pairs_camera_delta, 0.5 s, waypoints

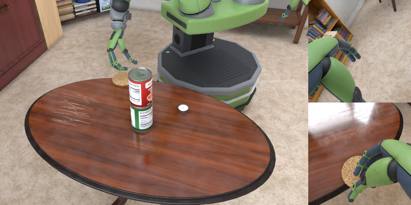R -108 -164 1240, 50 79 36, -77 59 -24, 37, tips 15 13 147, 23 64 143, 6 66 143. L 554 -302 1133, 0 77 64, -49 -56 67, 118, tips 15 27 141, 23 -110 144, 6 -110 144. Camera 1197, 0 -77 -64

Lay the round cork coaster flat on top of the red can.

R: position x=-6 y=-14 z=+10 rotation rx=-0.5 ry=+35.9 rz=+2.5 grip=-1 thumb thumb_x=+0 thumb_y=+2 thumb_z=+0 index index_x=+0 index_y=+2 index_z=+0 middle middle_x=+0 middle_y=+1 middle_z=+0 | L: position x=+0 y=+0 z=+0 rotation rx=-0.1 ry=+0.0 rz=+0.0
